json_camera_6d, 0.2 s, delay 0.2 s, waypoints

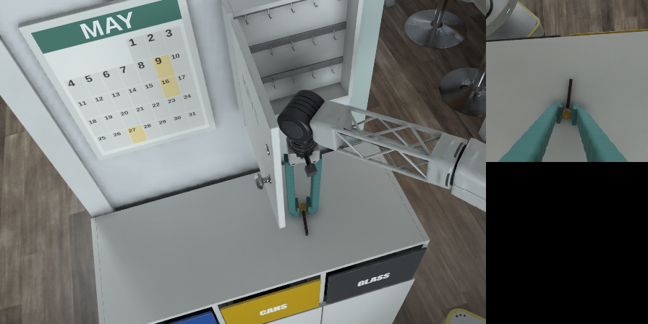R 179 131 1413, 10 58 81, -99 12 4, 22. Camera 1266, -10 -57 -81
{"arm": {"position": [0.179, 0.131, 1.413], "rotation": [0.070, 0.809, -0.583, -0.992, 0.117, 0.043], "gripper": 0.022}}

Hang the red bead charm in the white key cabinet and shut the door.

{"arm": {"position": [0.177, 0.121, 1.394], "rotation": [0.070, 0.809, -0.583, -0.992, 0.116, 0.041], "gripper": 0.000}}
